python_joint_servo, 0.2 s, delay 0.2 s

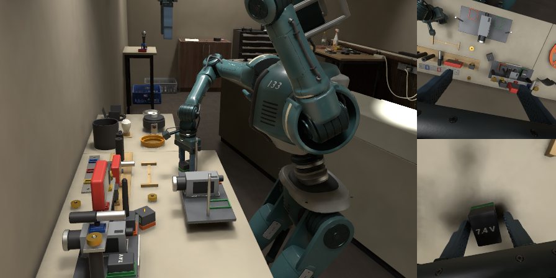R joints 94 69 -124 128 -109 65 36, 317 -277 20, 0 1 -100, 46 -89 -1, 58. L joints 151 1 -123 52 154 -110 44, 415 35 541, 0 0 -100, 0 100 0, 110. Torso joints 406. Base. Camera 480 1034 628, -17 -92 -35, -99 17 4
right.servo_j([1.639, 1.201, -2.169, 2.240, -1.902, 1.134, 0.629])
right.gripper.move(0.058)
left.servo_j([2.636, 0.018, -2.146, 0.899, 2.683, -1.926, 0.760])
left.gripper.move(0.110)
torso.move(0.406)
base.move(0.000, 0.000, 0.000)

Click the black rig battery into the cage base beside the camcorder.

right.servo_j([1.639, 1.202, -2.169, 2.242, -1.905, 1.134, 0.630])
right.gripper.move(0.026)
